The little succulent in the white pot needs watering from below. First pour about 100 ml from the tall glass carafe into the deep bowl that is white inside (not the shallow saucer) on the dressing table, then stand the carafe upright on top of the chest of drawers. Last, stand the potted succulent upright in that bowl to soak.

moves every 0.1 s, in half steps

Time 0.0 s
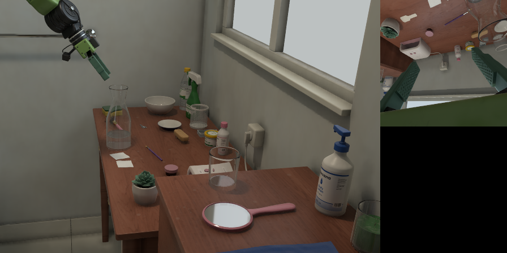C521 R430609637561580498486513598104e309481616

hold
R499500503504502500500
R495502504511508500500
R490504508522518500500
R484508515535528502500
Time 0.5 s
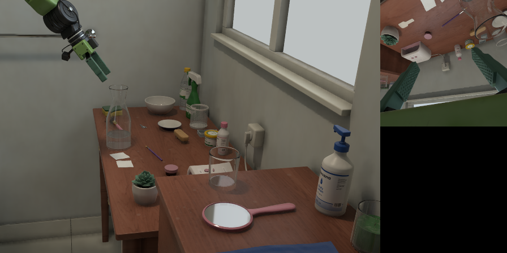C521 R429610638560580502496501600104e309480616

R482510520546536502500
R480512520551540504500
R481512522553542506500
R481514522553542506500
R481516522554542507500
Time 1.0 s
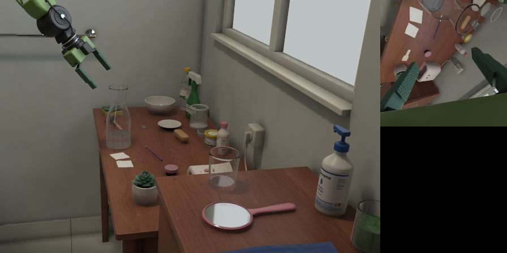C521 R424613644561578517533457584104e308480615

R482518522552544508500
R484520521553544510500
R487518522553544510500
R486520520551544511500
R487520522551542511500
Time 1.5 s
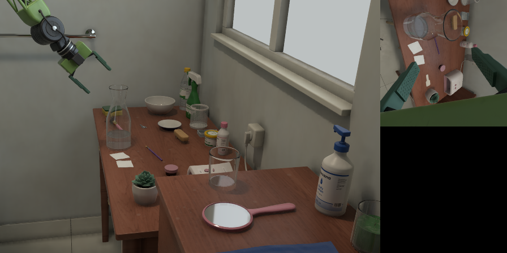C521 R420617650563572528564431535104e310481615

R491522521551542511500
R492520518551544511500
R492520518552544513500
R492522518550544513500
R496524517549544511500
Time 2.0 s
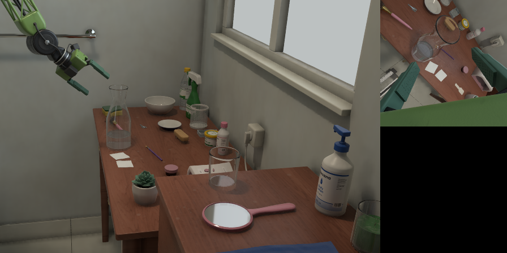C521 R418622654568566533573435479104e314484617

R496524518551544511500
R497524516551544511500
R497524516551542511500
R497524516551542511500
R499526515553544510500
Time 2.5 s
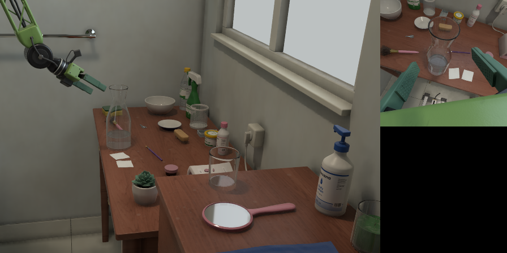C521 R417629659576556533556470423104e320489623

R499524513550542507500
R500524513545538507500
R502522510536530504500
R499518509520518503500
R500512504510508503500
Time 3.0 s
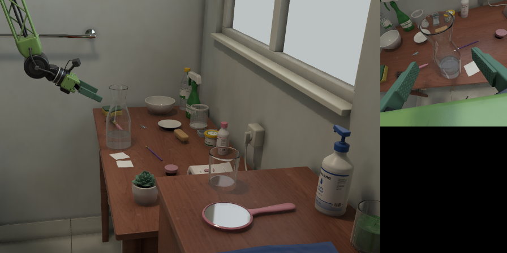C521 R417635662582550529534499406104e325495630

R501504502
hold
R500500500
hold
R504500500501500497500
R510502505502500493500
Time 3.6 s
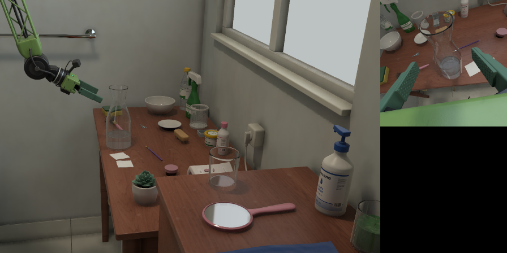C521 R417635662582550529533500406104e326496630

R524506508505500485500
R537510514508500476500
R546514515510500471500
R548512518511500468500
R551510517511500468500
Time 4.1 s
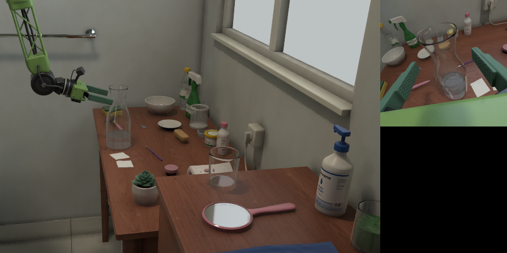C521 R428638666591527532533500406104e338508634

R554510518510500469500
R554508518508500471500
R555504520509500473500
R547502517509500478500
R537502512507500485500
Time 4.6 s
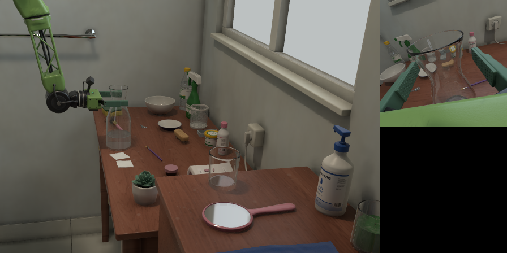C521 R441639670594505533533500406104e351525639

R522500507503500490500
hold
R503500501
R500498500
R500500500500500500460
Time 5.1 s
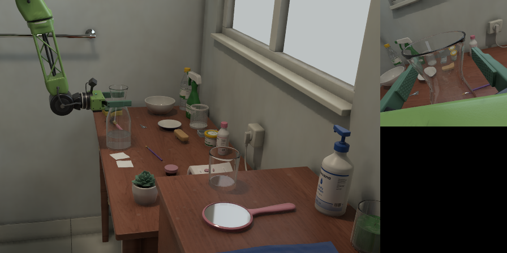C521 R444639671594500533533500406104e353528639

R500500500500500500460
R500500500500500500460
R500500500500500500460
R500500500500500500460
R500500500500500500460
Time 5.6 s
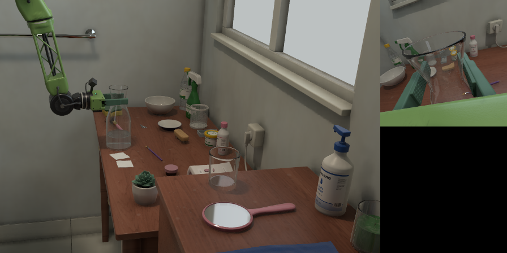C521 R444639671594500533533500406058e353528639

R500500500500500500490
R500500500500500500490
R500500500500500500490
R500494500
R500482500
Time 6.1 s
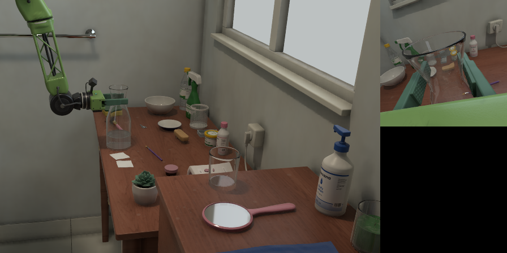C521 R444639671594500533533500406058e353528639

R500460500
R499438498
R499426498
R500422500
R498434501
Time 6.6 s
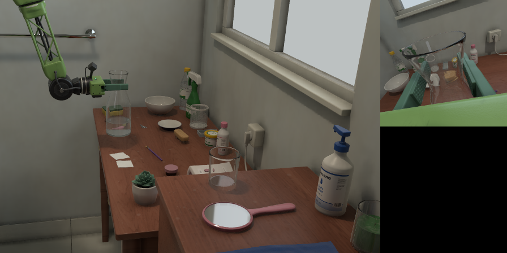C521 R444623671594501533533500406058e344516636

R500456500502500499500
R500476500
R500490500
hold
hold
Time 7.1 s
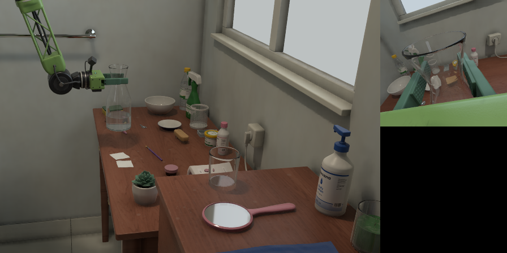C521 R444619671594500533533500406058e341512635

hold
B505500504
B517500513
B532500524
B544499533
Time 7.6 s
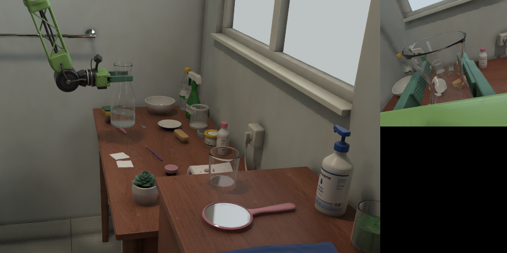C521 R448619685593500537537500407058e346512642

B549498537
B547497536
B538497529
B523497518
hold
